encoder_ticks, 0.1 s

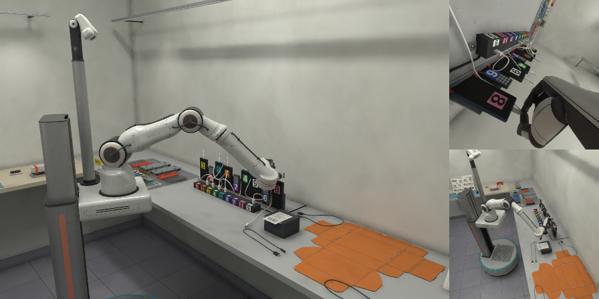R joints 22 61 73 -62 -94 -8, 843 -22 977, 91 38 -18, -38 92 2, 0, tips 23 57 155, 27 75 157, 9 64 89, -14 61 80, -31 59 73. Torso joints 577. Base. Camera -27 -1579 1538, 34 91 -24, 94 -35 -1
2295,2740,2882,1347,977,1953,0,23,57,155,27,75,157,9,64,89,-14,61,80,-31,59,73,577,0,0,2048

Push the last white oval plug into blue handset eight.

2296,2740,2883,1348,976,1951,0,25,61,151,27,70,153,9,63,93,-15,60,83,-30,59,73,577,0,0,2048
